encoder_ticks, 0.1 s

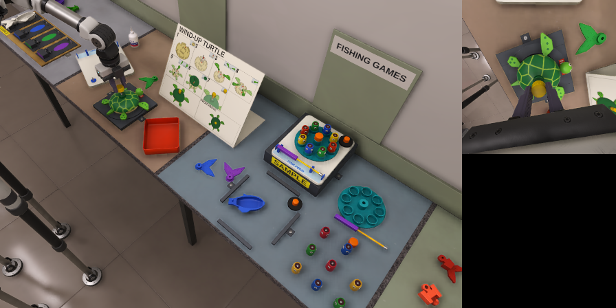R joints -56 106 102 125 84 71 -156, 632 -29 108, 1 1 -100, 100 -2 1, 27. Torso joints 673. Base. Camera 263 -1035 1036, 41 42 -81, 73 -68 1
1409,3257,3209,3475,3000,2858,277,27,673,0,0,2048

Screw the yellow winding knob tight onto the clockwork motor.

1414,3249,3223,3475,3015,2851,272,21,673,0,0,2048
